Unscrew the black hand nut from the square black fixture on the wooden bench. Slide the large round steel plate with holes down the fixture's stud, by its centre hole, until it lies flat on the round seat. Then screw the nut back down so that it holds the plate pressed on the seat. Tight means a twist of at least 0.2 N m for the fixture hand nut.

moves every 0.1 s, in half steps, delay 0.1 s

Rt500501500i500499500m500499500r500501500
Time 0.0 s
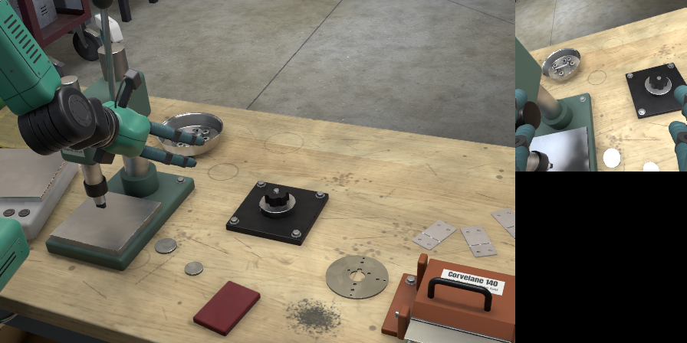C533 R447637496531557576584521450126t518426647i518574647m482574647r482426647e390536452

R514508500494504513500t500512500i500488500m500488500r500512500
R534520498483512534500
R557526503477520544500t500511499i500489499m500489499r500511499
R572522510477524544500t500507499i500490499m500490499r500510499
R575518519479526541500t500506500i500489500m500489500r500511500
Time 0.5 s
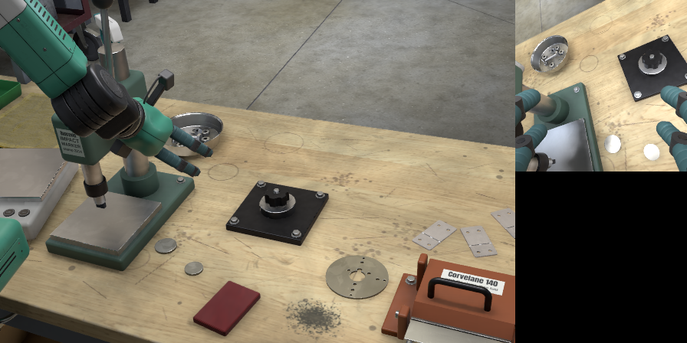C533 R455642496523571566573532440105t518439647i518560647m482560647r482440647e393537455

R578516530480530539500t500505500i500488500m500488500r500512500
R579520540481532538500t500506500i500488500m500488500r500512500
R574526547479534537500t500507500i500488500m500488500r500512500
R569534551477536535500t500508500i500488500m500488500r500512500
R564544555474538533500t500509500i500488500m500488500r500512500
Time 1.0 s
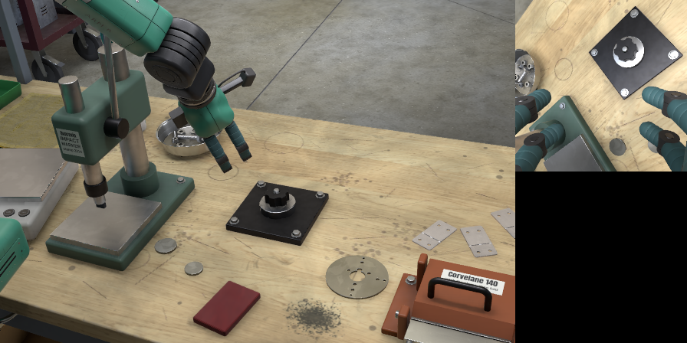C533 R474648505510588547541539418078t518449646i518543647m482543647r482457647e408544463

R560554555469540530500t500509500i500495500m500495500r500505500
R556566550463544524500t500509500i500495500m500495500r500505500
R552576545460546518500t500511500
R543582537462544511500t500508499i500486497m500486497r500514497
R532586528465538506500t500503500i500499500m500499500r500501500
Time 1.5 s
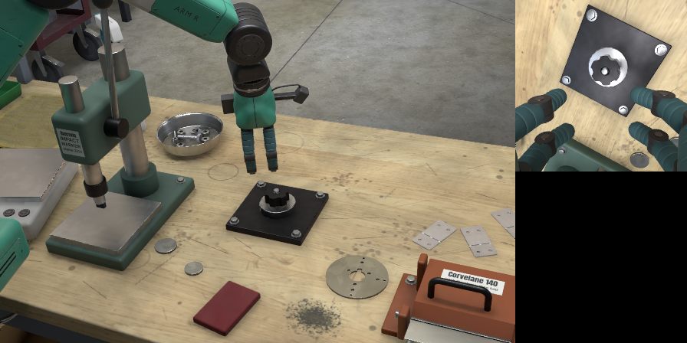C533 R489664517501599516500516401053t518464647i518533647m482533647r482467647e426561480

R520576517475528503500t500509499i500489498m500489498r500511498
R509558508486516500500t500501500i500506501m500506501r500494501
R503536502494508498500
Rt500497501
R500504500
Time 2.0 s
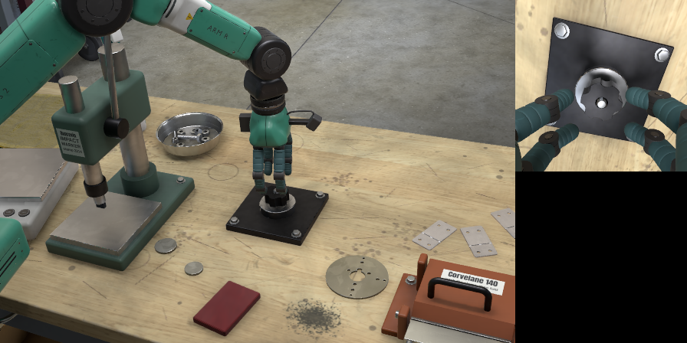C533 R492680520500600500482500402047t518468646i518531646m482531646r482469646e435576491

R500500500
hold
R500502500
R501514498t500509498i500488498m500488498r500512498
R501528498t500503499i500497500m500497500r500503500
R501532498t500513497i500483496m500483496r500517496
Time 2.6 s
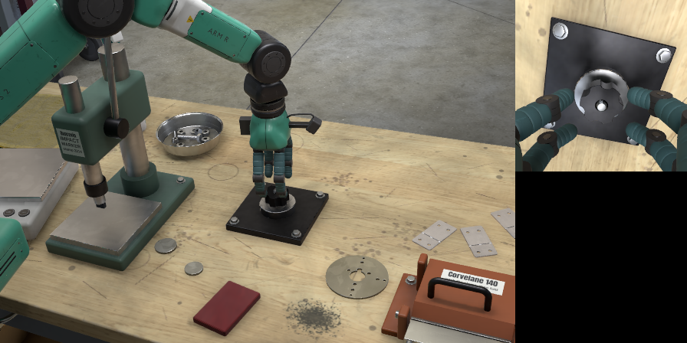C533 R492682519500600500482500402041t518472646i518528646m482528646r482472646e435577492

R502526501t500497501i500503501m500503501r500497501
R500518500
R500512500t500501501i500504502m500499502r500496502
Rt500510501i500502501m500494501r500499501
R500502500t500503499i500494499m500495499r500506499
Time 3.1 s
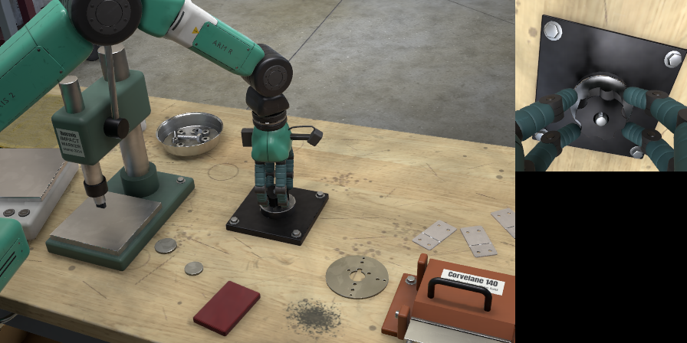C533 R493687519500600500482500402038t518474646i518528646m482525646r482472646e437580492

R500502500500498500500t500513496i500476493m500480493r500524493
R500502500499496502500t500524488i500459481m500463481r500541481
R502500501500492500500t500528487i500460479m500461479r500541478
R502498501500486500500t500522489i500463481m500467482r500539480
R502498501500470500500t500522489i500462480m500466481r500539479
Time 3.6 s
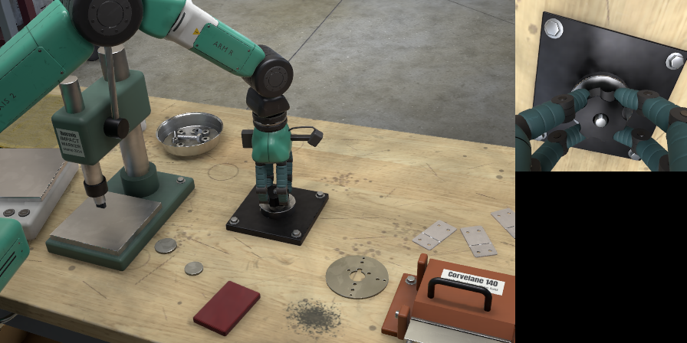C533 R492687519500600500487500401019t519484644i518519645m482516644r482479645e437580493

R502498501500450500500t499524487i500458476m500463478r500543475
R502498501500422500500t499525486i500456473m500462476r500545473
R502498501500398500500
R502498501500386500500i500457473m500463476
R502498501500384500500t499520490i500465482m500470484r500536482
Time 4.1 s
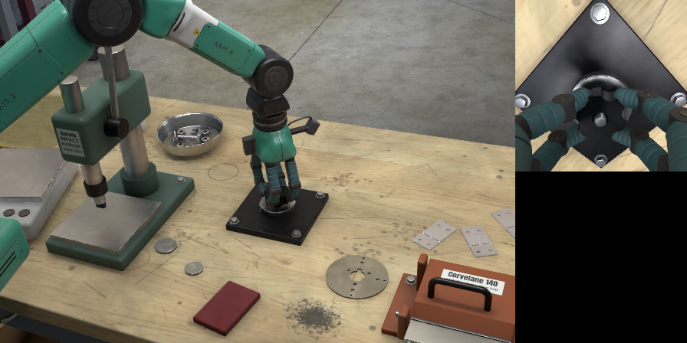C533 R492687519500600500547500412018t520485644i518519645m482514644r482480645e437581493

R502498501500384500500t500507497i500487496m500489496r500513496
R502498501502392501500t500499500i500501500m500501500r500499500
R502498501502430501500t500497500i500503500m500503500r500497500
R500500500500472500500t500496500i500504500m500504500r500496500
Rt499489501i500510500m500514501r500491500
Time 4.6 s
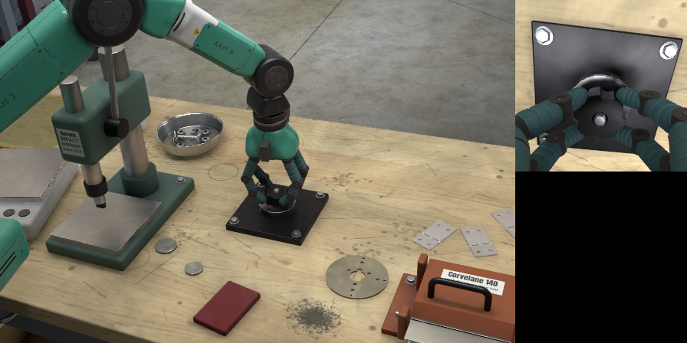C533 R493687519500600500596500473024t520481645i518522645m482517645r482476646e437580492

Rt499486502i500511501m500517502r500490501
Ri500507501m500517502r500494501
R502500501t499496501m500507501r500499501
R511498498500502500500m500500501r500501500
R516498489500504500500i500499500m500497500
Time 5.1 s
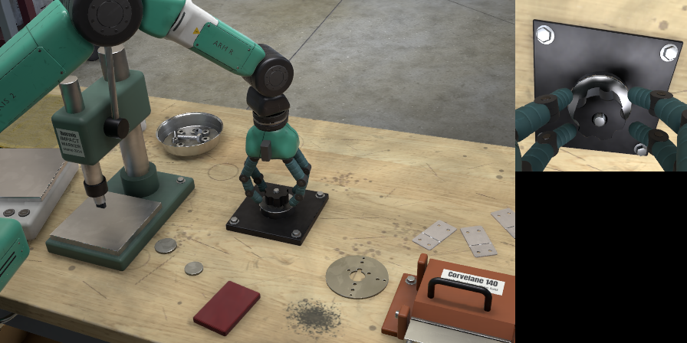C533 R493687520500600500597500474048t519468646i518532646m482534647r482468647e437580493

R504498453500506500500t500501500
R482498424500506500500
R471498453500506500500t500507499i500495499m500494499r500505499
R471500520500506500500t500515497i500483496m500482496r500517496
R489502581500506500500t500501500i500501500m500501500r500499500
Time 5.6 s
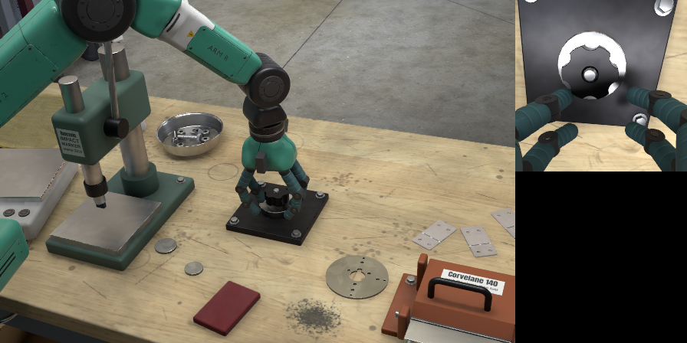C533 R491686510500600500595500469043t519470646i518529646m482529646r482471646e437576487

R513502603m500505501r500495501
R541502585499504502500t500494501r500491502
R557502555500506500500
R532502487500506500500t500499500
R492498426502504501500
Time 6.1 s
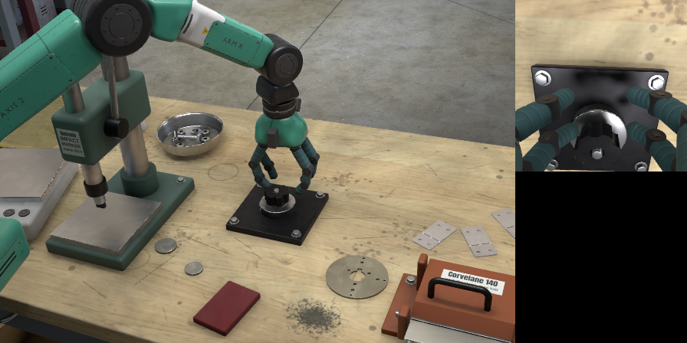C533 R498687528500600499593500464046t519469646i518531646m482532647r482470646e439587497

R463496394500504500500
R458498395501504498500r500510499
R459500453500504500500
R469500523500506500500t499508499r500501500
R492500580t500503500
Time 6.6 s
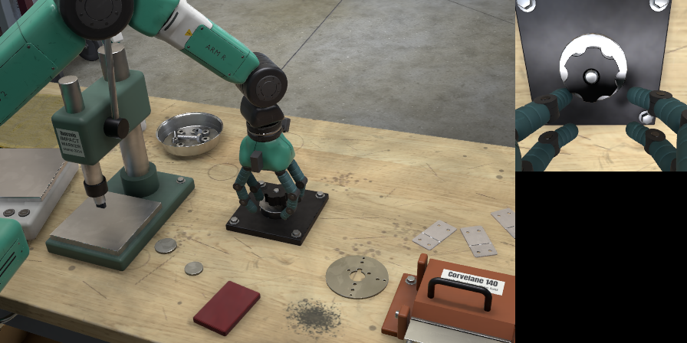C533 R489686511500600501592500460047t519468647i518531646m482531647r482470646e436575487

R521500601497504501500t500501500
R552500578500506500500t500499500i500495500
R568500546502506501500i500497500
R539502480500506500500i500499500m500494499
R494500423m500498499
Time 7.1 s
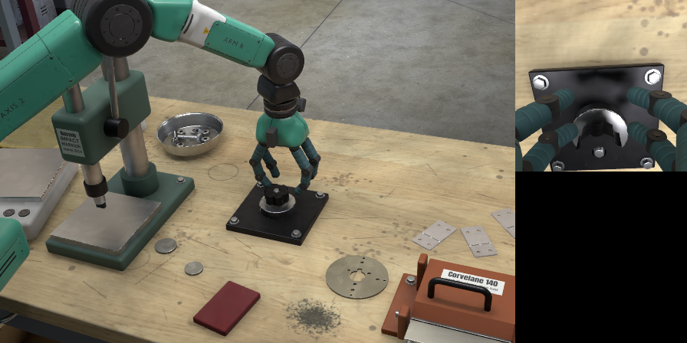C533 R499686528500600500590500456046t518469646i518531646m482532647r482469647e439587497

R455496396501504498500m500499500
R443498400501504498500r500512499
R448500460500504500500
R462500530500506500500t499507499r500502500
R495500582499506502500t500503500
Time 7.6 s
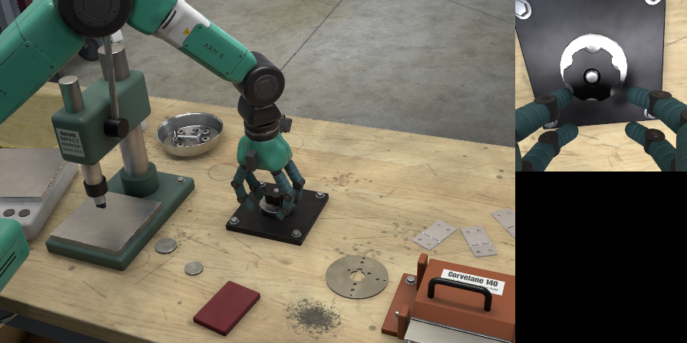C533 R488686511500600501588500452047t518468646i518531646m482531647r482470646e436575487

R533500597497506501500t500501500r500499500
R564502571499504502500i500493499
R575500538503504499500t500499500i500496500
R538502477500504500500m500493499
R488498426501504498500m500498499
